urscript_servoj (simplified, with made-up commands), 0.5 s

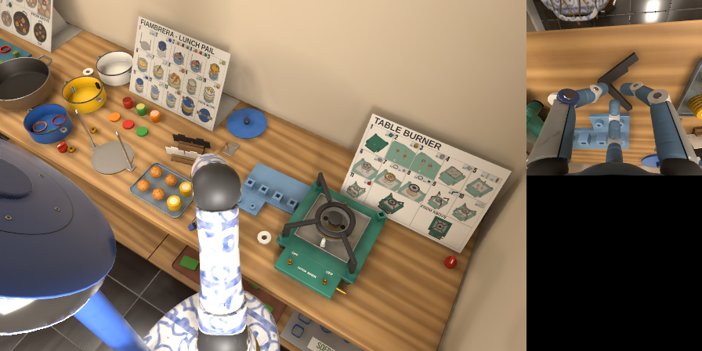R joints -32 31 13 117 -19 34 1, 376 266 915, 6 -4 -100, 53 85 0, 22, tips 0 -19 147, 16 10 146, -16 10 146. Torso joints 585. Base. Camera -102 -197 2079, 49 31 -81, 54 -84 1
servoj([-0.5568, 0.5391, 0.2206, 2.0368, -0.3311, 0.5855, 0.0158])
rq_move(216)
set_thumb([0.000, -0.019, 0.147])
set_index([0.016, 0.010, 0.146])
set_middle([-0.016, 0.010, 0.146])
set_torso([0.585])
set_base([0.000, 0.000, 0.0000])

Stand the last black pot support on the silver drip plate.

servoj([-0.6642, 0.5329, 0.0434, 2.0110, -0.1060, 0.5900, 0.6143])
rq_move(210)
set_thumb([0.000, -0.021, 0.147])
set_index([0.018, 0.010, 0.146])
set_middle([-0.018, 0.011, 0.146])
set_base([0.000, 0.000, -0.0001])
